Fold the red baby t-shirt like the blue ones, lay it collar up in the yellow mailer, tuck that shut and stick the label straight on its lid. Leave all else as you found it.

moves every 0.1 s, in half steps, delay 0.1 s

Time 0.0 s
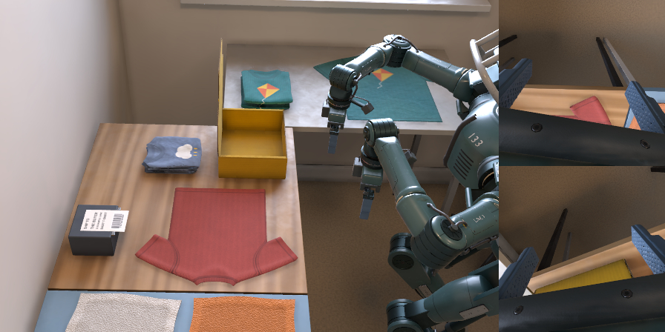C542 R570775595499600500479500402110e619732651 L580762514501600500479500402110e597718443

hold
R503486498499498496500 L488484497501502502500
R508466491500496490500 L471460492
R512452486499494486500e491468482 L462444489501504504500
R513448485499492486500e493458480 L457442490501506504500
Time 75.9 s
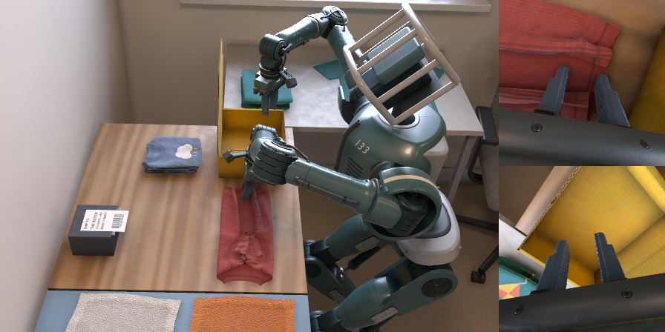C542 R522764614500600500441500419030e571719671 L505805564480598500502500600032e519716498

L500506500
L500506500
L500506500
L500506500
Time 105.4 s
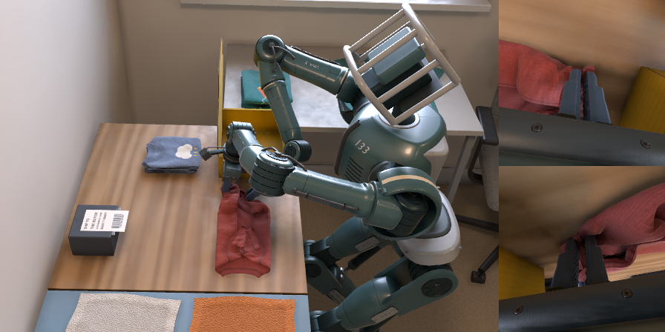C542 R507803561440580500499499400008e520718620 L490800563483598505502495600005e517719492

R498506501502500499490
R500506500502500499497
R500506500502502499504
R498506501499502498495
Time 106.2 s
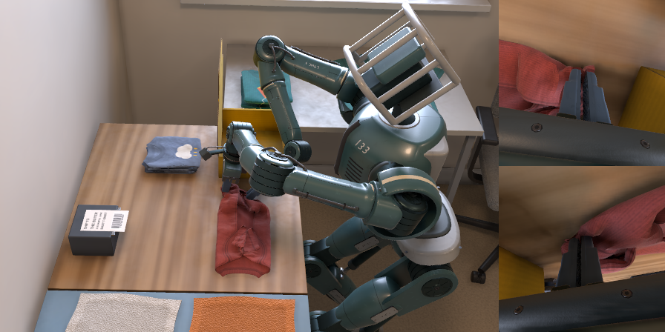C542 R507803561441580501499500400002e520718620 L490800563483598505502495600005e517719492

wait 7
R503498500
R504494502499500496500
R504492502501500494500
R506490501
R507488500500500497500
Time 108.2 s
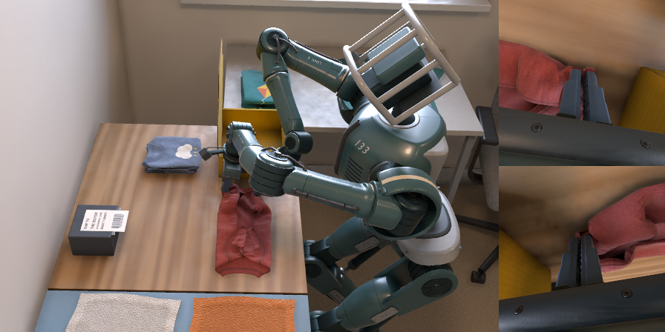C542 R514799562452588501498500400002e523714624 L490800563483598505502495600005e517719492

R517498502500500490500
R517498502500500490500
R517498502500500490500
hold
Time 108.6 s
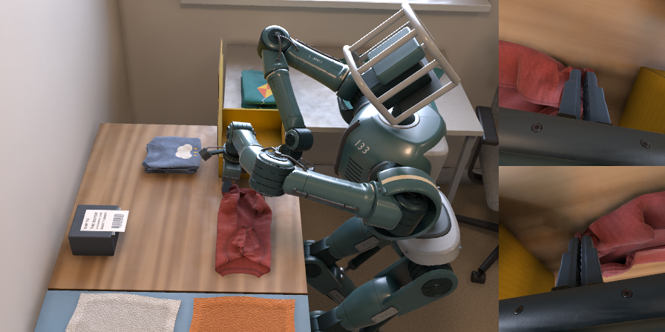C542 R517799562458591501498500400002e524713626 L490800563483598505502495600005e517719492

hold
hold
hold
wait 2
R501482494 L501482494503500500500
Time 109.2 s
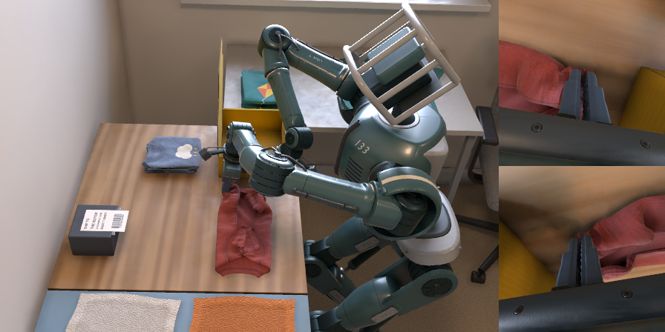C542 R518799562460592501498500400002e524713626 L490800563483598505502495600005e517719492

R501466489503500500500 L500466487
R502458483506500501500 L499458483503500500500
R500460480 L500460480504500499500
R497460477504500499500 L500460477
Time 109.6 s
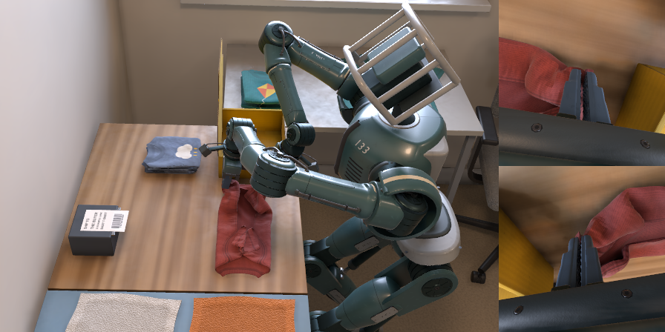C542 R518791559460591503498503400002e525708623 L491792559483598508502493600005e518715486

R499462473 L499462476503500500500
R500464470503500500500e504472469 L498464471503500500500
R500468470503500500500 L500468467504500499500
R500470464503500498500 L500470464503502498500
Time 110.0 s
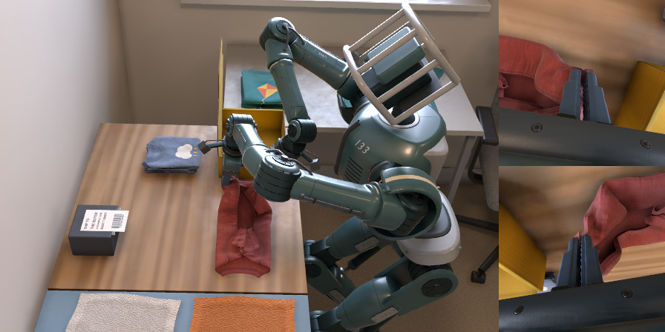C542 R518783553460591505498505400002e526702617 L490784553483598510502490599005e519711478

R499472463505500496500 L499472463503502498500
R500474460505500496500 L498476461504500495500
R498478458502500496500 L498478458
R499484456502500496500 L499482456503500498500
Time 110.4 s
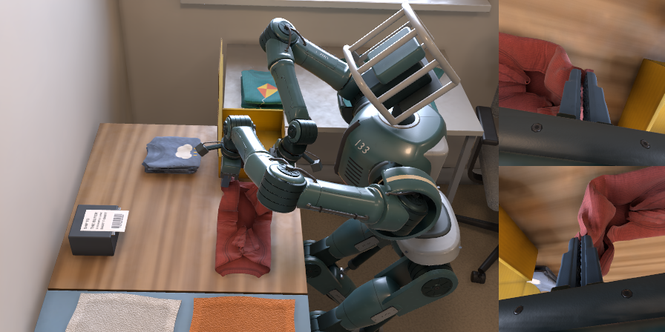C542 R518777544462592508499508400002e525700609 L490779545486598513502488599005e521709469

R499486456505500496500 L499486456505500496500
R500490454505500496500 L499490456504500495500
R500494454502500496500 L499494456502500496500
R499498456502502496500 L499498453502500496500
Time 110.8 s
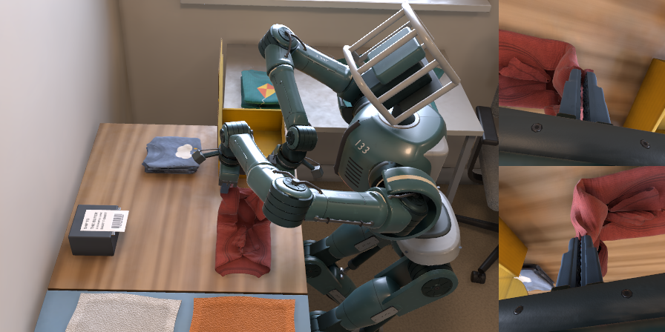C542 R518775535465593510499510401002e524700599 L490776535488598515502485599005e524710459

R500500454503500498500 L499500453504502495500
R500506454505500496500 L499506453
R499510456504500495500 L499510456503500498500
R497512457502500496500e502510453 L497514457505500496500e518508464
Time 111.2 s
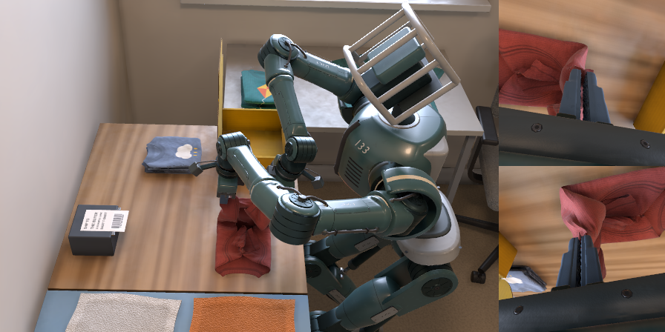C542 R518776525468594513498513401002e524703589 L490777526491598518502482598005e527713449

R500514460503500498500 L497514460504500495500e516508468
R502510476 L499508476e508508481
R501504492 L501504492
hold
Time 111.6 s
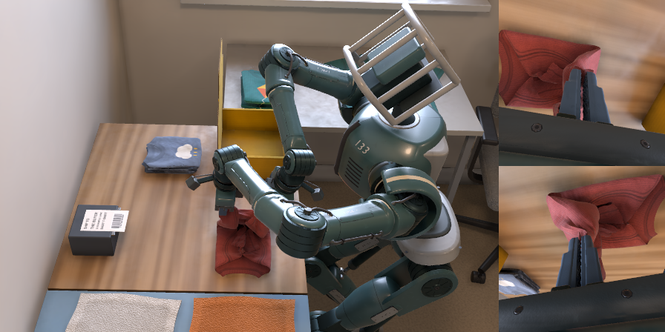C542 R518778520469594515499515401002e524704582 L490779520494598519502481598005e529714445

hold
hold
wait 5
R500506490500500497500 L500504490
R503512480 L500510477502500499500
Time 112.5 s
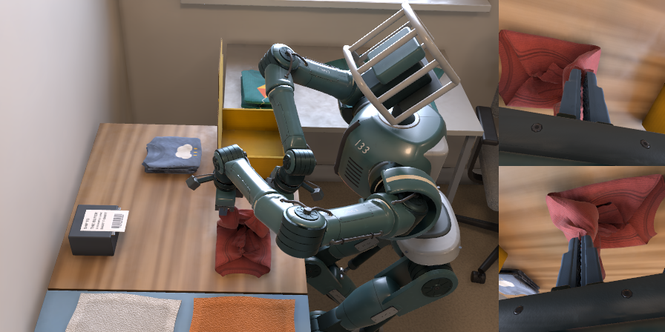C542 R518778520469594514499515401002e524704582 L490779520494598519502481598005e530714444

R503514475503500498500 L500514470503500498500
R502514476503500498500 L501514472503500498500
R500516477 L501516474
R500520477502502496500 L499520476502500499500
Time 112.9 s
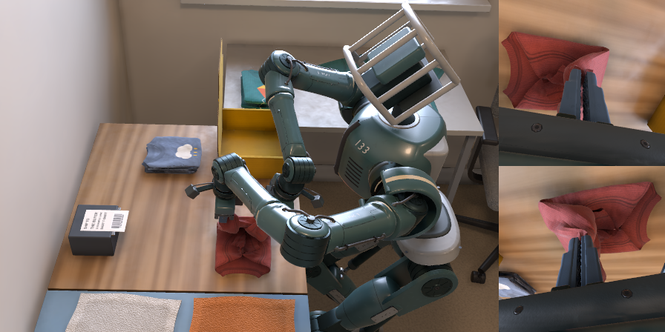C542 R518781515471594516499516401002e525707576 L491782514495598521502479598005e532717439

R499522476 L499520476503500498500
R500522477503500498500 L499522476
R501522479 L499522478500500497500
R501524482500500497500 L499524483500502497500
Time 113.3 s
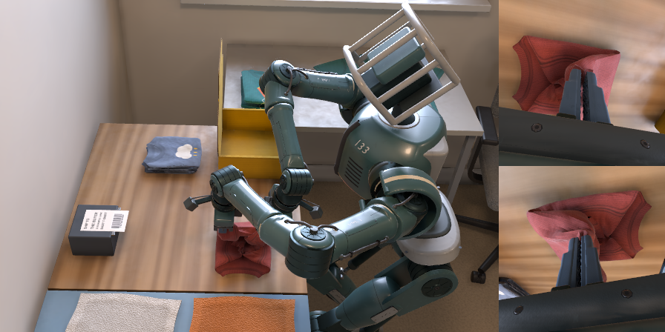C542 R518786510473595518499518402002e525711570 L490787509497597522501478597005e534720436

R499526483502500496500 L498526484503500498500
R499526486 L498526484
R500526487503500498500 L499526486502500499500
R500524490 L500526490500500497500
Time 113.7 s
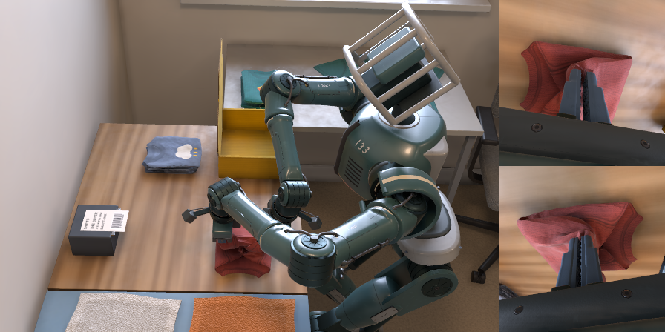C542 R518791506475595519499519402002e525716566 L490792506498597524501476597005e535724434

R500526490500500497500 L498526491503500498500
R501524492500500497500e497526490 L498522491
R501514494e495526494 L501514494
R502504499502500499500e498514497
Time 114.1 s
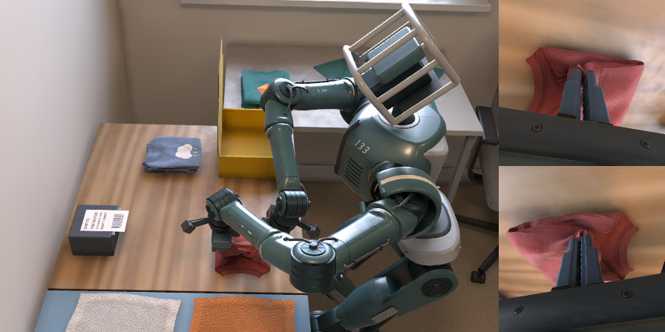C542 R518796504477595520499521402002e525720564 L490797504500597525501475597005e535726433

Re500502497 L500500500
hold
R500500500
hold
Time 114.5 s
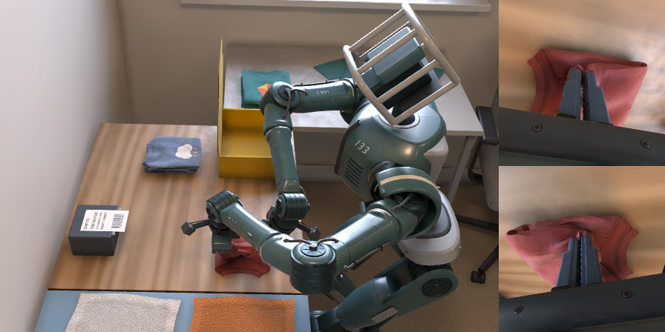C542 R518797504477595521499521402002e525721564 L490797504500597525501475597005e535726433

R500504500 L500504500
R500508497 L500508503
R500510497e496518501 L501512504
R500512497e494522505 L500514503
R500510497497502500524e494520502 L500512500499500498521
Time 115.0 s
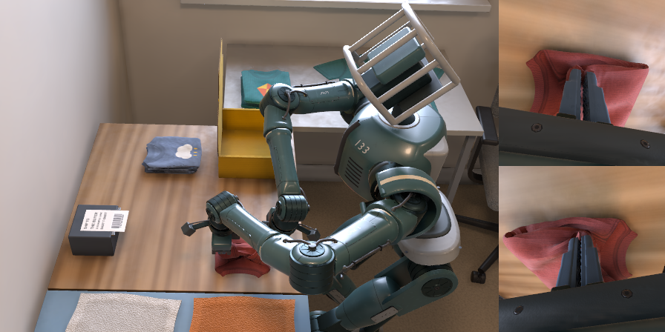C542 R518798504477595521499521402002e524724564 L490799504500597525501475597005e535727433

R501504494494502502500 L499506496494500499500
R500502493491500502500 L500500493490500500500
R498500491490500500500 L500498493490500500500
R501500492490502500500 L501500492489502499500
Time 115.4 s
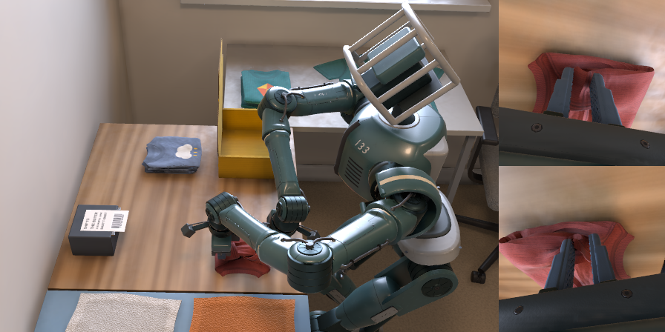C542 R518799502476596516498516401026e523725565 L490800503500598521501479598026e533726435

R501500492490502500500 L500502490489502499500
R498500491491502502500 L498500491490500500500
R498502491491502502500 L498500491490500500500
R501490492493500500500 L501490492493500500500e499484506
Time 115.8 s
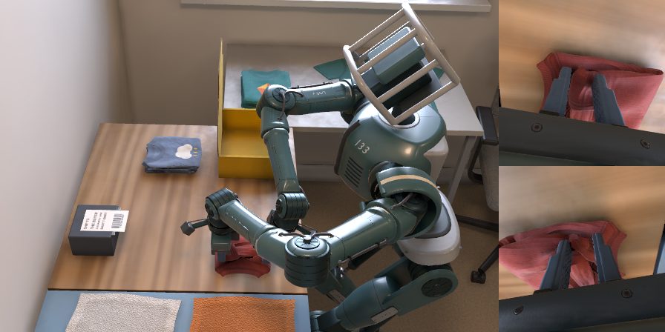C542 R518799501476597510497509401026e523725567 L490800501501599513502487599026e532725437

R502472496496500501500 L501470492496500501500e506478501
R502456496 L500456493e509478496
R503454498 L500452493
R502454499 L498452491
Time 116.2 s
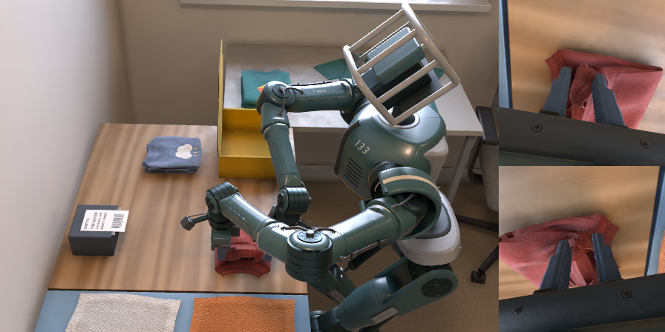C542 R518793499476597507496506400026e523721568 L490794500500599510502490599026e534720436

R502454499 L500454493
R502464499 L498464494
R500482497
hold
